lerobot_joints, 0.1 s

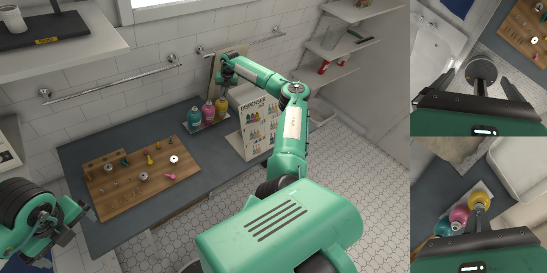R joints 111 77 -121 60 -81 82 -145, 517 -778 174, 1 -1 -100, -81 -58 0, 10. L joints 111 38 -85 117 -67 99 -99, 453 123 372, 0 0 -100, 0 -100 0, 110. Torso joints 599. Base. Camera 149 98 957, 29 -56 -78, -84 -54 8
{"right_j1.pos": 110.5, "right_j2.pos": 77.1, "right_j3.pos": -121.0, "right_j4.pos": 59.6, "right_j5.pos": -80.8, "right_j6.pos": 82.1, "right_j7.pos": -144.9, "right_grip.pos": 9, "left_j1.pos": 110.9, "left_j2.pos": 38.0, "left_j3.pos": -84.6, "left_j4.pos": 116.5, "left_j5.pos": -66.9, "left_j6.pos": 98.6, "left_j7.pos": -98.9, "left_grip.pos": 100, "t1.pos": 599.2, "forward.pos": 0.0, "left.pos": 0.0, "turn_left.pos": 0.0}

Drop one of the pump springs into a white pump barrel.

{"right_j1.pos": 109.8, "right_j2.pos": 76.9, "right_j3.pos": -121.3, "right_j4.pos": 59.2, "right_j5.pos": -80.1, "right_j6.pos": 81.8, "right_j7.pos": -145.2, "right_grip.pos": 0, "left_j1.pos": 110.9, "left_j2.pos": 37.7, "left_j3.pos": -84.7, "left_j4.pos": 116.2, "left_j5.pos": -66.9, "left_j6.pos": 98.6, "left_j7.pos": -99.0, "left_grip.pos": 100, "t1.pos": 598.6, "forward.pos": -0.1, "left.pos": 0.0, "turn_left.pos": 0.0}
